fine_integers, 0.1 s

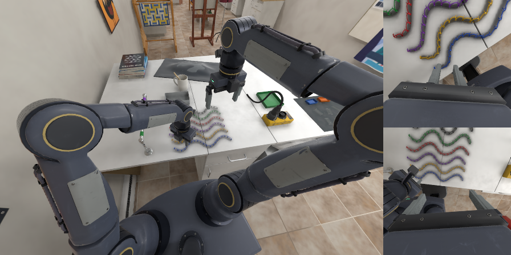R 349 -278 291, 0 0 -100, 0 -100 0, 110. L 356 -111 72, 0 0 -100, -83 -56 0, 30. Camera 40 -29 637, 55 -22 -81, -37 -93 0
34915,-27844,29133,-31405,-1,29,11000,35623,-11089,7216,-27698,14732,27,2978

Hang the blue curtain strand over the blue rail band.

34926,-27843,29128,-31409,0,20,11000,35601,-11997,6334,-27480,15321,28,2978
